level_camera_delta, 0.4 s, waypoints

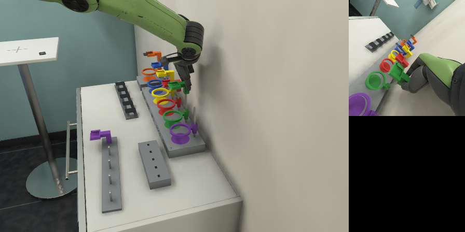R 38 423 844, 22 97 10, -29 -4 96, 6, tips 15 31 124, 16 59 125, 7 45 62, -10 43 56. Base. Camera 602, 0 54 84, 100 0 0

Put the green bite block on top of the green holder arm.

R500504500500501499494t502518494i503482493m500500501r500500500 B500500500
